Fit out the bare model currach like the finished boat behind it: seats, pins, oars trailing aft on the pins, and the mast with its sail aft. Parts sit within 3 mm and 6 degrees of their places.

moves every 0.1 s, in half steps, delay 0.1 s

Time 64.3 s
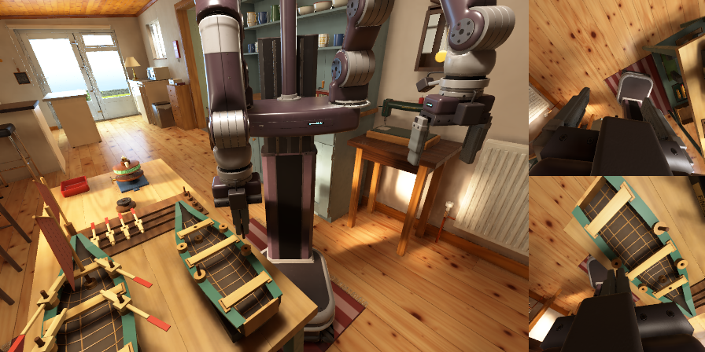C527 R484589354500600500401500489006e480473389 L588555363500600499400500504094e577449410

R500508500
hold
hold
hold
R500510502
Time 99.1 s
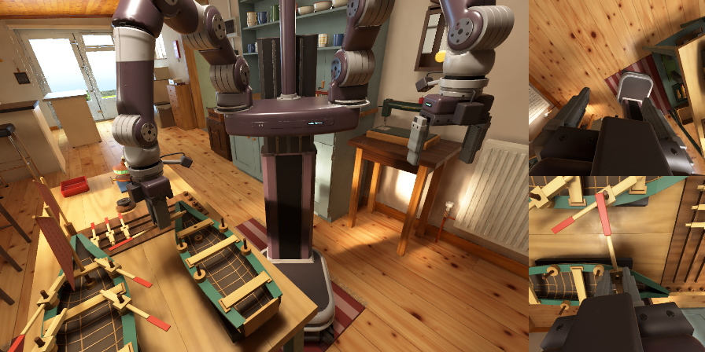C527 R438590360497600500415498553021e451472393 L588555363500600499400500504094e577449410

R586502416500416500500
R582502421500422500500
R573502427500432500500
R558502442500448500500
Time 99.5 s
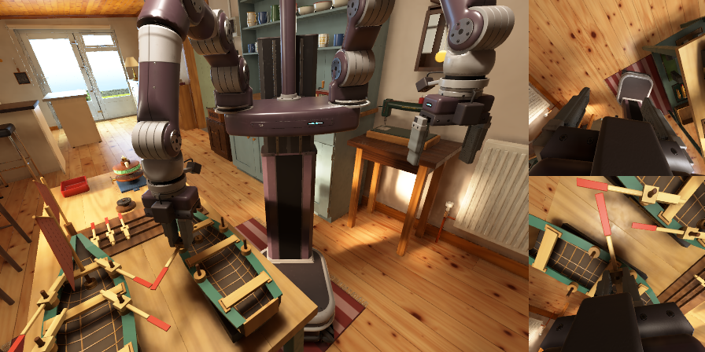C527 R455590343496600499400496499021e463477386 L588555363500600499400500504094e577448410

R541504459500462500500
R523508480500478500500
R509512493
R502510498498498500500
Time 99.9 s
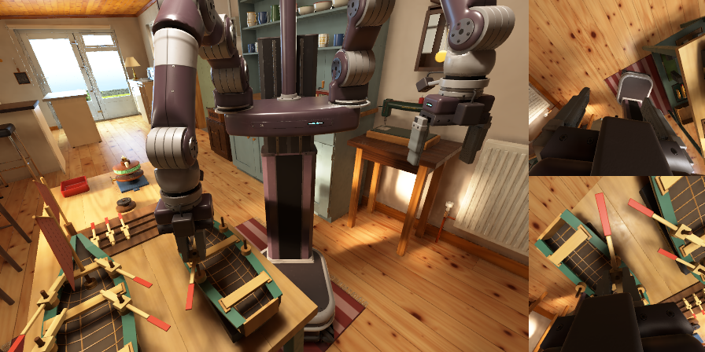C527 R461591338496600499402496481021e467481383 L588555363500600499400500504094e577448410

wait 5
R498502502
hold
R498502502
hold
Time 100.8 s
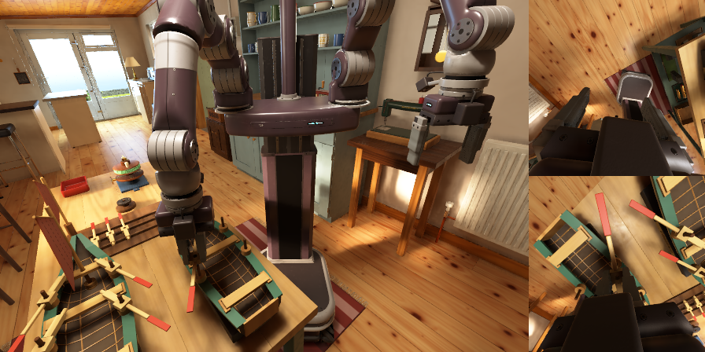C527 R461591337496600498402496481021e467481383 L588555363500600499400500504094e577448410

hold
R498510504
R498518504
R498516504
hold
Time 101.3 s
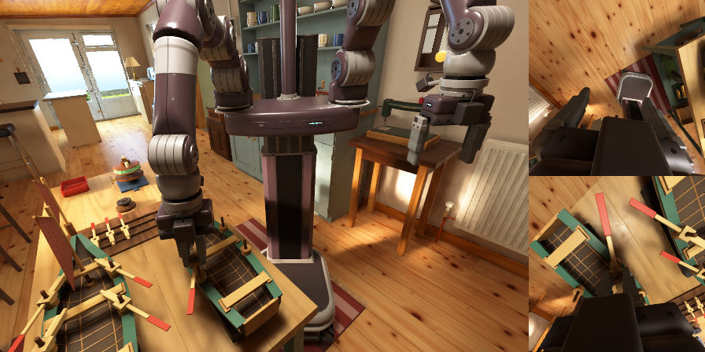C527 R461594338496600498402496481021e466483382 L588555363500600499400500504094e577448410

hold
hold
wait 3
R500504500
R502506500
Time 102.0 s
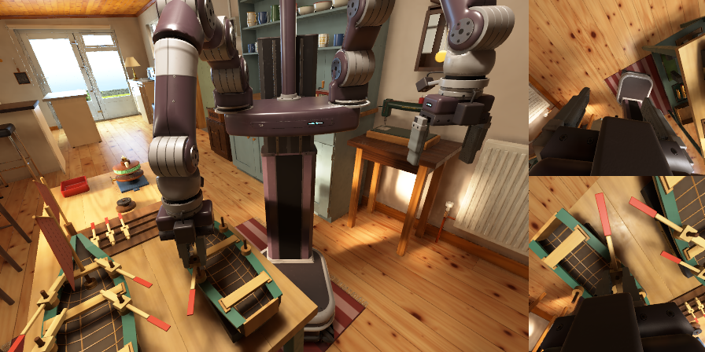C527 R460594338496600498402496481021e466483382 L588555363500600499400500504094e577448410

R502508502
R500510502
R500518502
R500524502
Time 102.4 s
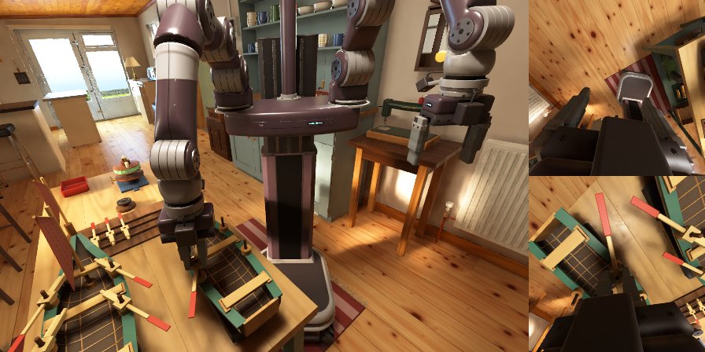C527 R461597338496600499402496481021e466485382 L588555363500600499400500504094e577448410

R500526500
R500526500
R500520502
R500512502
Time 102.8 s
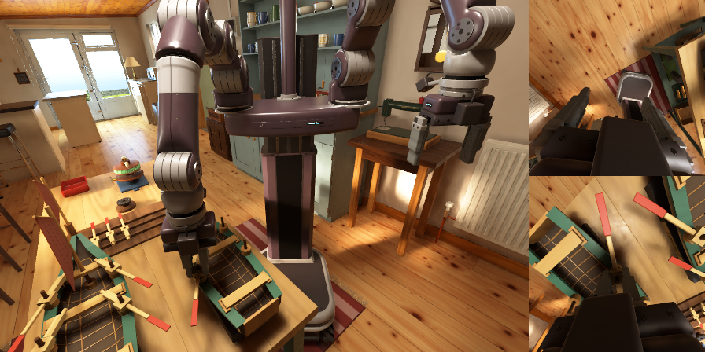C527 R461602338496600498402496481021e466489380 L588555363500600499400500504094e577448410

R500506502
hold
hold
R500502502500500500511
hold
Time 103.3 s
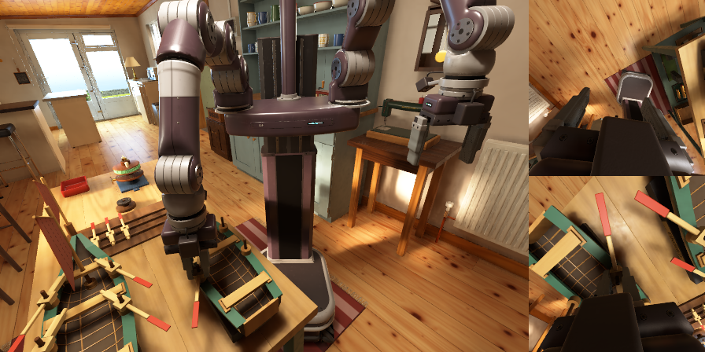C527 R461602338496600498402496481030e466490380 L588555363500600499400500504094e577448410

hold
hold
R500496502
R500486502
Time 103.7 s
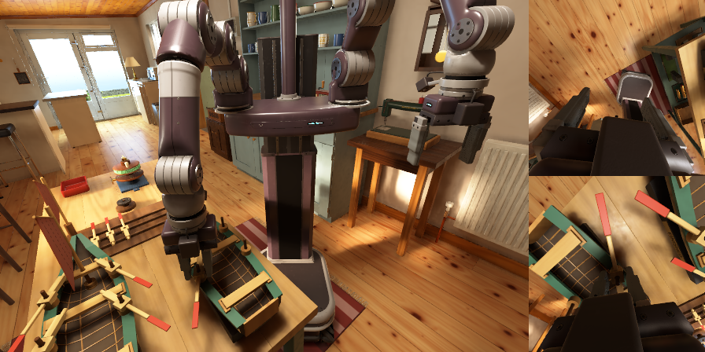C527 R461602338496600498402496481032e466489380 L588555363500600499400500504094e577448410

R498472502
R498458502
R493456508500506500500
R483466519500516500500
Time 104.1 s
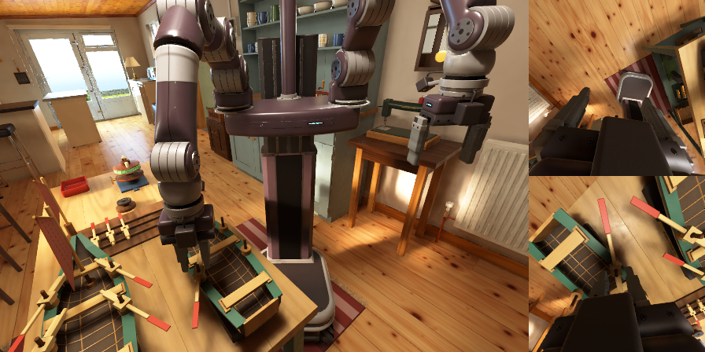C527 R460594338496600498402496482032e466483383 L588555363500600499400500504094e577448410

R464482534500532498500
R443494548500548498500
R426500561498562498500
R415500570498574498500
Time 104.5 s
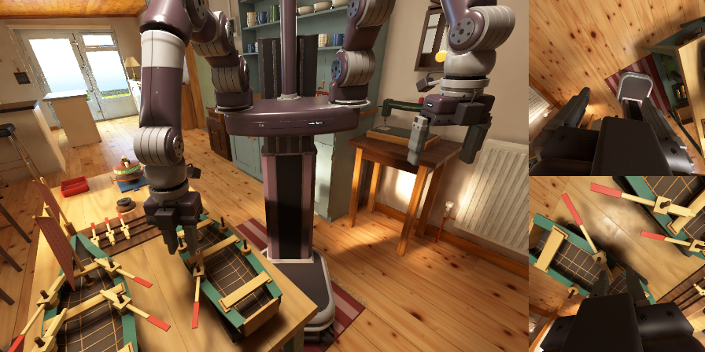C527 R449591347497600498401497516032e458477387 L588555363500600499400500504094e577449410

R411500576498582498500
R408502580500584500500
R408502580500586500500e433480536 Le498496504
R408502578500588498500
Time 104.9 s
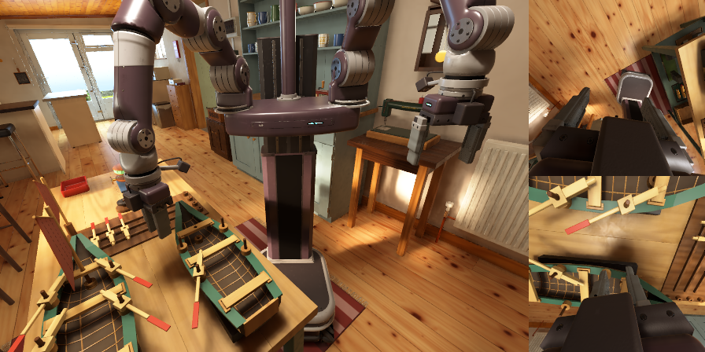C527 R429591363498600499429499570032e444473394 L588555363500600499400500504094e577449410

R409502576500588498500
R406502578500588500500
R406506580500588500500
R408510578500588500500
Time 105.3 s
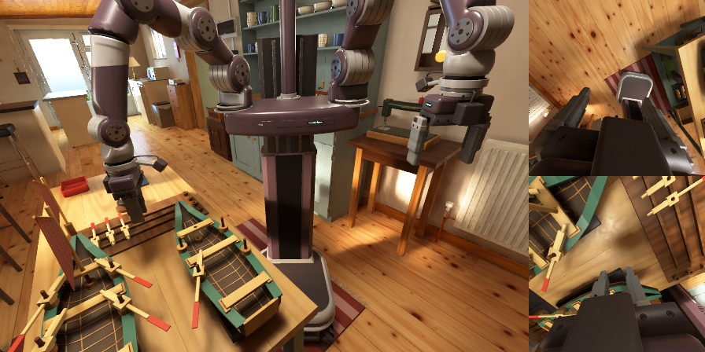C527 R408591379499600499487501599032e429473404 L588555363500600499400500504094e577449410

R409522576500588500500
R407540576502588500500
R409556574502584500500
R415570570502576502500
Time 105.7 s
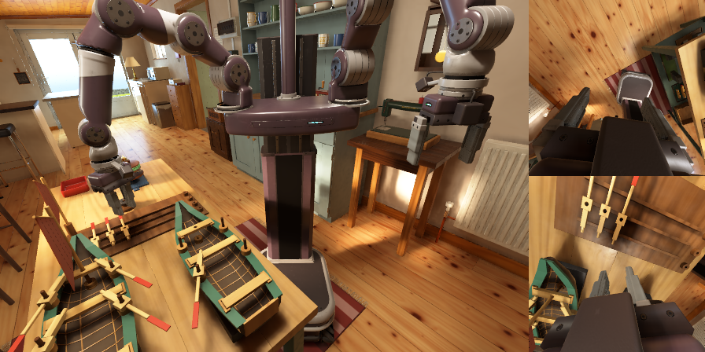C527 R389599395501600500549500587032e415481414 L588555363500600499400500504094e577449410

R430574559500564502500
R447568544500548502500
R466552528502530502500
R485536513502514502500
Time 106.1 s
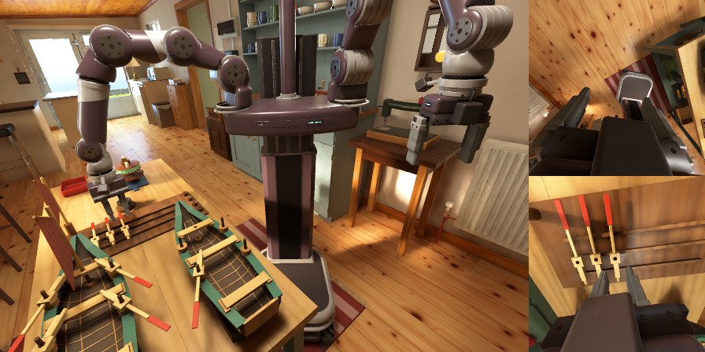C527 R376613405501600500577499563032e405495420 L588555363500600499400500504094e577449410

R496520506
R500508502
R502504500
hold
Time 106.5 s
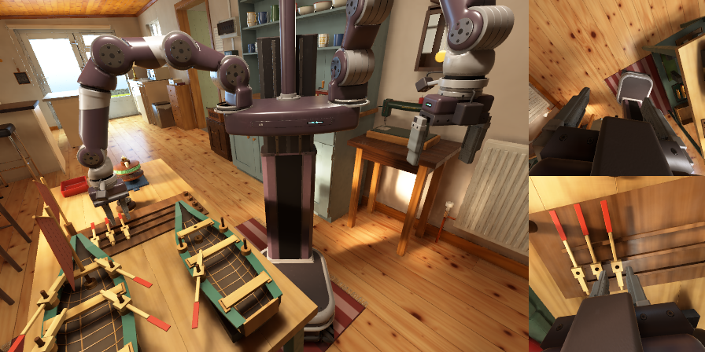C527 R376615405500600500579500562032e405497420 L588555363500600499400500504094e577449410

hold
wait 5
R502506502
R502512502
R502520502
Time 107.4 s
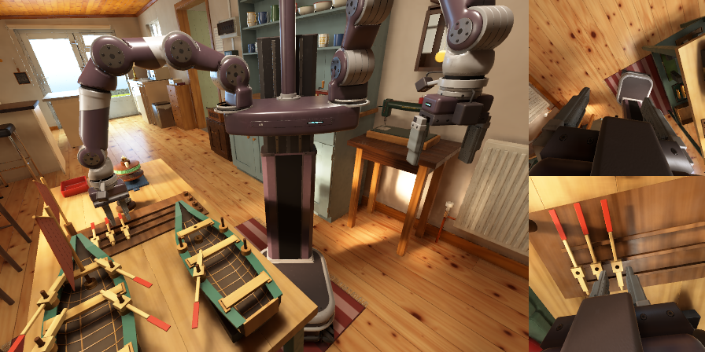C527 R376616405500600500578500562032e404498420 L588555363500600499400500504094e577449410

R502528502498500502500
R502532502
R502532502
R500524502500500500500
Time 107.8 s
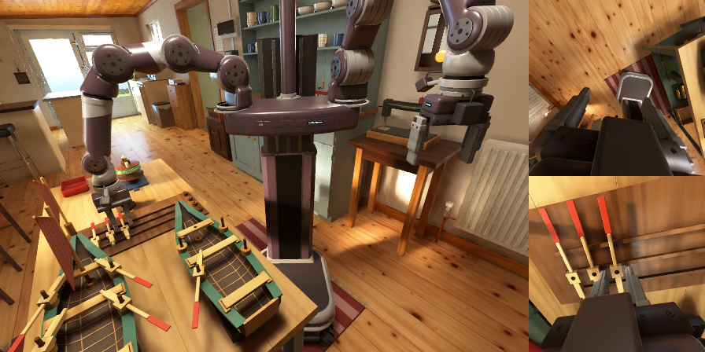C527 R376622405500600500578501562032e404504420 L588555363500600499400500504094e577449410

R500514502
R502506500
R502502500
hold
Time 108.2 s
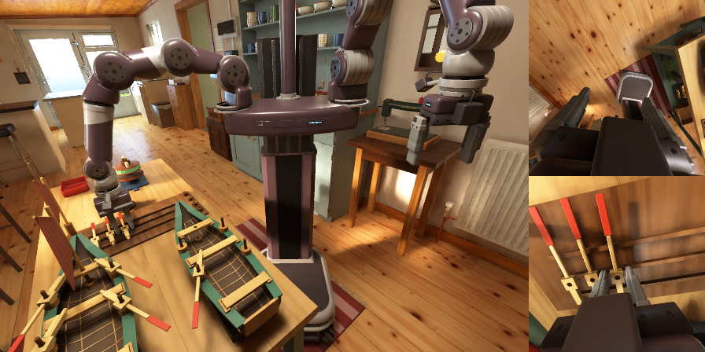C527 R376625405500600500578500562032e403506420 L588555363500600499400500504094e577449410

R502500502500500500483
hold
hold
hold
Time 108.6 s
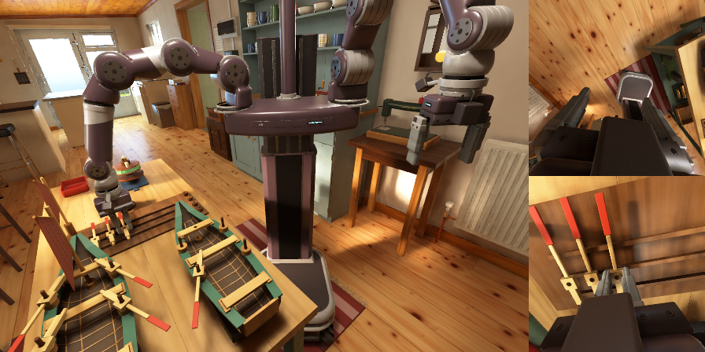C527 R376625405500600500578500562021e403506420 L588555363500600499400500504094e577449410

hold
R500502500500500500492
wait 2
R502500502
hold
R502492502
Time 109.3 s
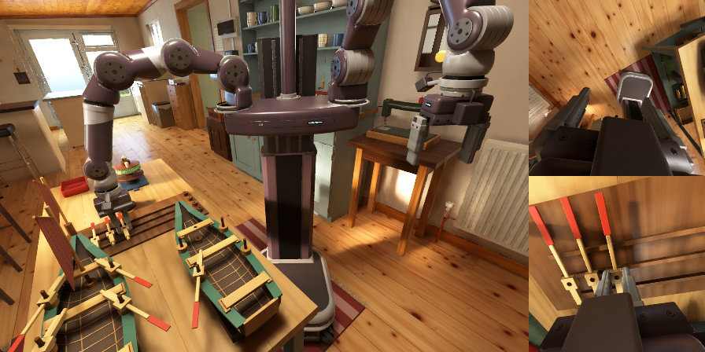C527 R376625405500600500578500562021e403506420 L588555363500600499400500504094e577449410

R504480500500498502500
R514460497500490500500
R529444490500478500500
R550430479498458500500
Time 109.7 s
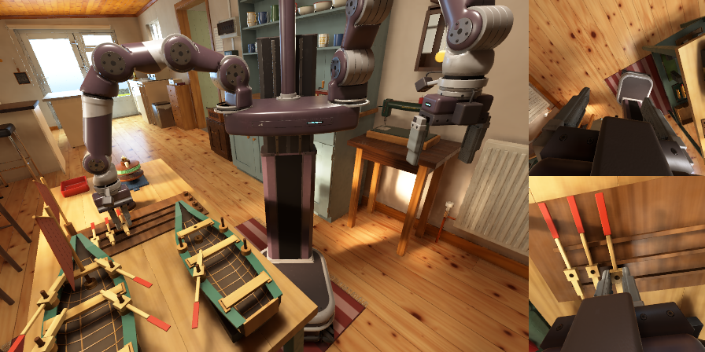C527 R379617404499600500573501568021e406497419 L588555363500600499400500504094e577449410

R570424469498440500500
R589422460500422498500
R603424455500406498500
R610430451500398498500
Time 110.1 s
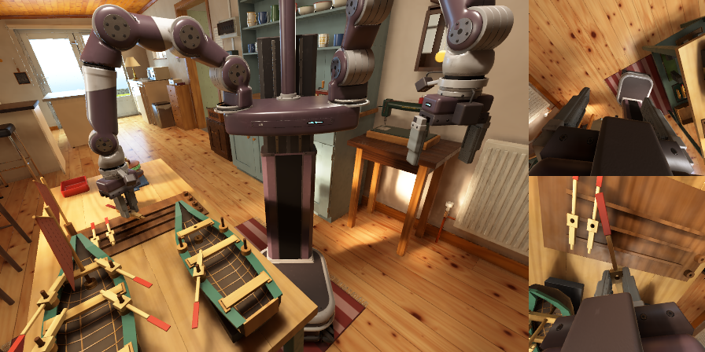C527 R396600396499600499526502596021e418479413 L588555363500600499400500504094e577449409

R612440451500396500500
R612458451500394500500
R612476451500392500500
R610492451500390500500
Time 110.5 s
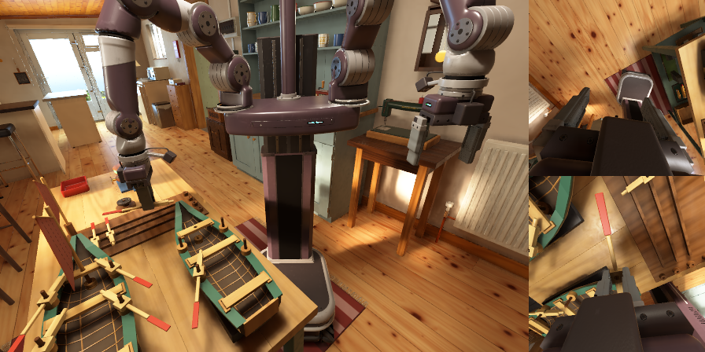C527 R420590385498600498451501587021e435468406 L588555363500600499400500504094e577449410

R610500449500388500500
R610502449500388500500
R610502449500390500500
R610502449500390500500
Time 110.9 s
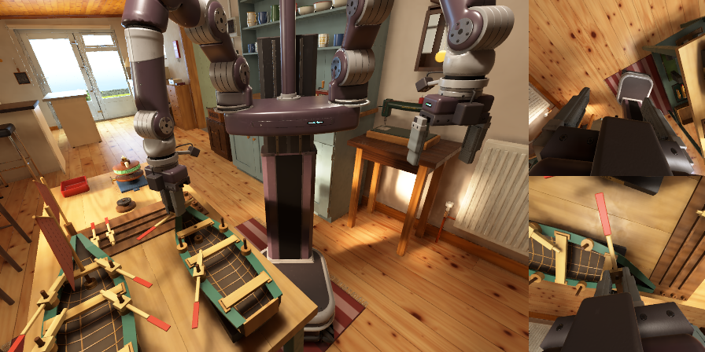C527 R443590374498600498403499524021e452468398 L588555363500600499400500504094e577449410

R610502451500390500500
R610500449500390502500
R608502449498392502500
R601502453500400502500
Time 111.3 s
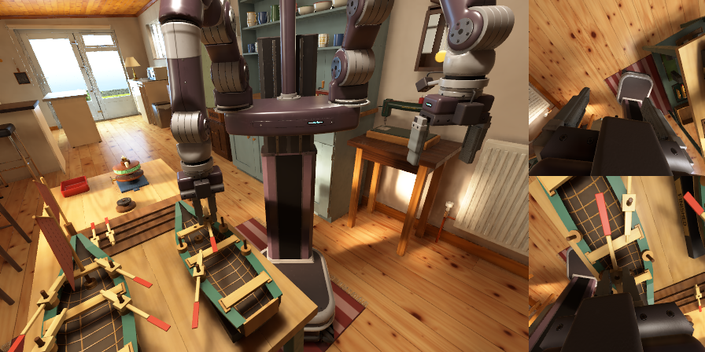C527 R467590364498600497415497447021e469469392 L588555363500600499400500504094e577448410

R591502456500410500500
R572502467500430500500
R552504477500452500500
R529508488498474500500
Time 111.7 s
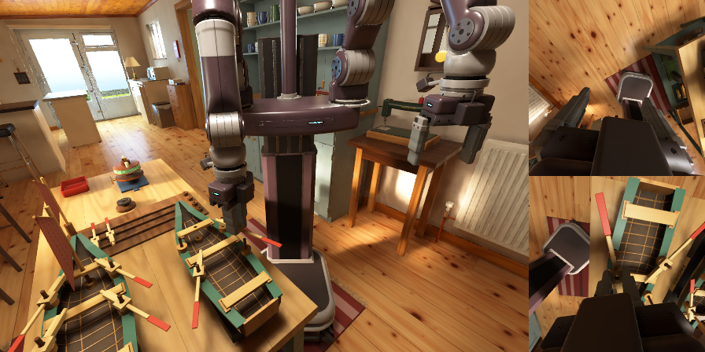C527 R483590357498600497453497412021e480472390 L588555363500600499400500504094e577448410

R510510495498490500500
R502510500500496500500
R500506502
hold
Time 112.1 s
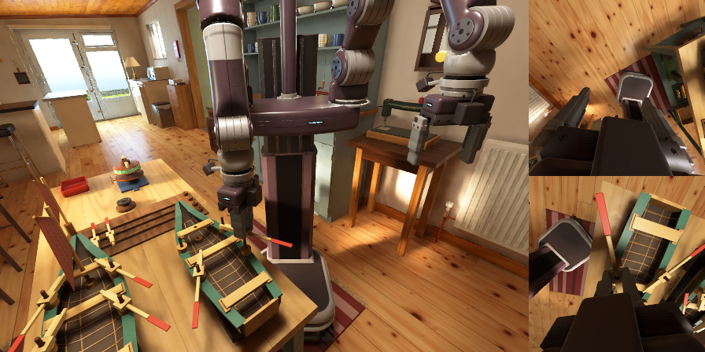C527 R484592356498600497458496409021e481473390 L588555363500600499400500504094e577448410

hold
hold
R498502502
R496502502
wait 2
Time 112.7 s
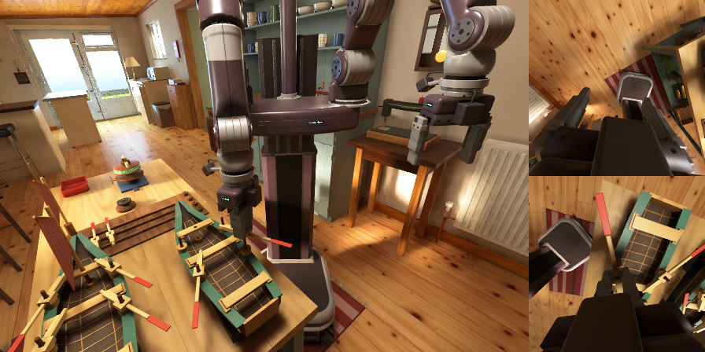C527 R484592356498600497458496409021e481473389 L588555363500600499400500504094e577448410

hold
R500510502
R498518500
R498516500
hold
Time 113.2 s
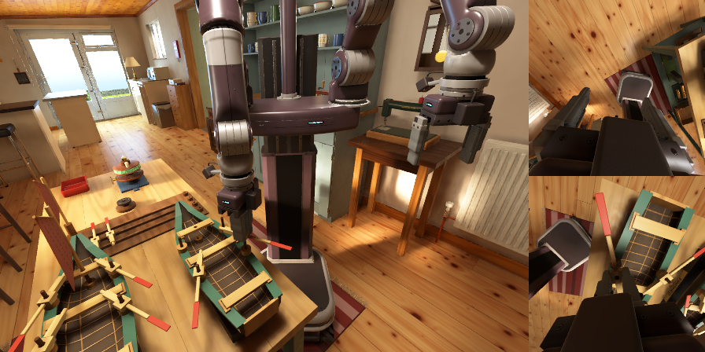C527 R484594356498600497458496409021e481475388 L588555363500600499400500504094e577448410

R500502502
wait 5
R502502502
R502504502
R502508500
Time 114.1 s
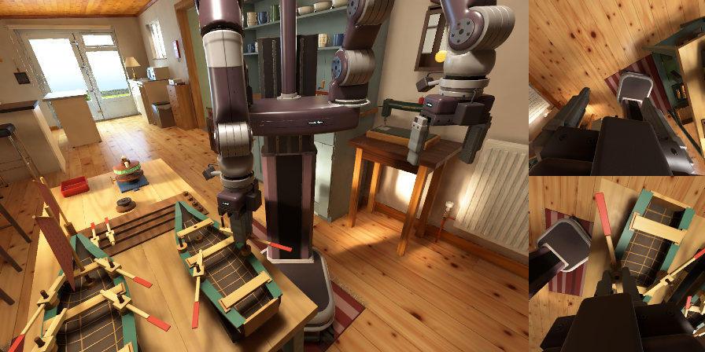C527 R484594356498600497458496409021e481475388 L588555363500600499400500504094e577448410

R500512500
R500518502
R498524502
R500526502
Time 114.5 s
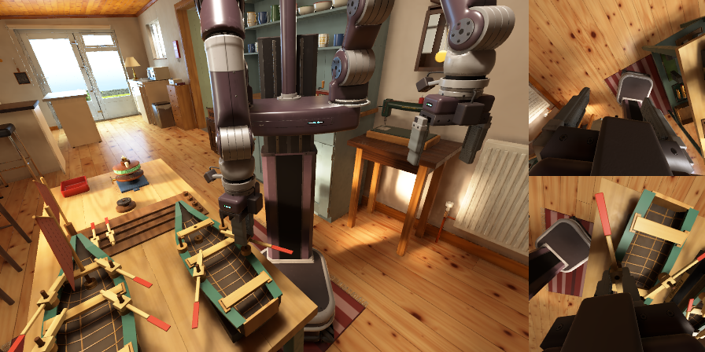C527 R484597356498600497458496409021e481478387 L588555363500600499400500504094e577448410

R500526502
R500520502
R500514502
hold
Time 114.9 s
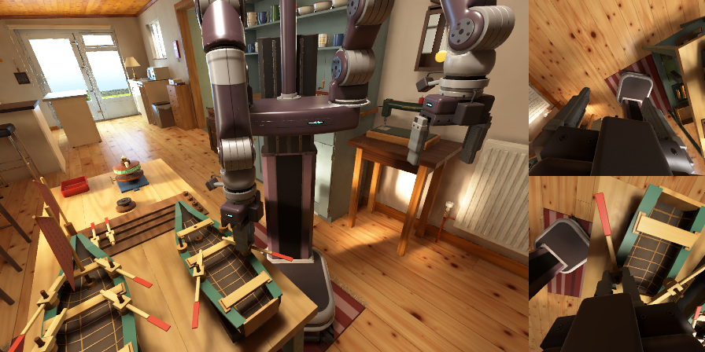C527 R485602355498600497458496409021e482482385 L588555363500600499400500504094e577448410

hold
hold
R498502502500502500511
hold
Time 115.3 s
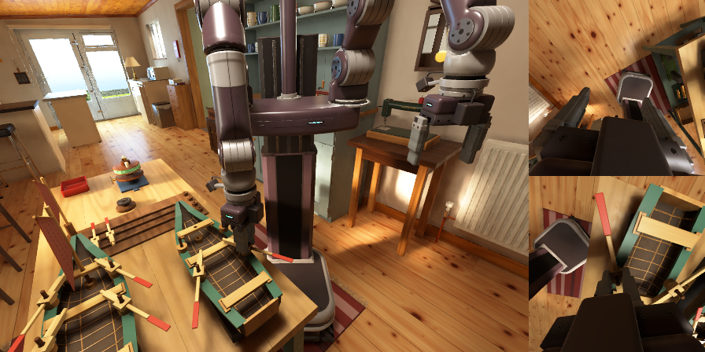C527 R485602356498600496457496410032e482482385 L588555363500600499400500504094e577448410

hold
hold
R500496502
R500486502
R500472502
